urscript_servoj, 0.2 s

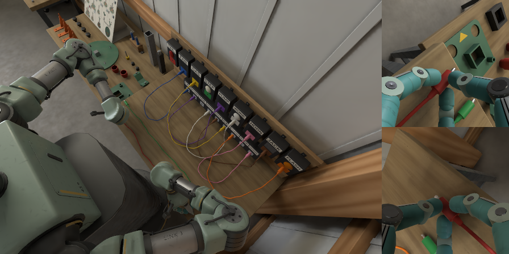R joints 79 32 -123 129 117 -135 67, 308 -291 36, -1 -64 -77, 1 77 -64, 12, tips 0 -12 145, 14 6 145, -13 6 145. L joints 76 40 -119 130 116 -140 64, 314 325 36, 0 64 -77, 0 77 64, 12, tips 0 12 145, 13 -7 146, -13 -6 146. Torso joints 415. Base. Camera 298 -285 894, 28 30 -91, 76 -65 2
servoj([1.3720, 0.5533, -2.1463, 2.2490, 2.0481, -2.3475, 1.1756]) # right
rq_move(234) # right
set_thumb([0.000, -0.012, 0.145]) # right
set_index([0.014, 0.006, 0.145]) # right
set_middle([-0.013, 0.006, 0.145]) # right
servoj([1.3191, 0.6923, -2.0733, 2.2613, 2.0181, -2.4520, 1.1085]) # left
rq_move(234) # left
set_thumb([0.000, 0.012, 0.145]) # left
set_index([0.013, -0.007, 0.146]) # left
set_middle([-0.013, -0.006, 0.146]) # left
set_torso([0.415])
set_base([0.000, 0.000, 0.0000])

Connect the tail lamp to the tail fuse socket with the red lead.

servoj([1.3958, 0.5476, -2.1502, 2.2625, 2.0719, -2.3456, 1.1831]) # right
rq_move(241) # right
set_index([0.011, 0.006, 0.144]) # right
set_middle([-0.010, 0.006, 0.144]) # right
servoj([1.3462, 0.6854, -2.0833, 2.2752, 2.0435, -2.4483, 1.1192]) # left
rq_move(241) # left
set_index([0.010, -0.007, 0.145]) # left
set_middle([-0.011, -0.007, 0.145]) # left
set_base([0.000, 0.000, 0.0006])
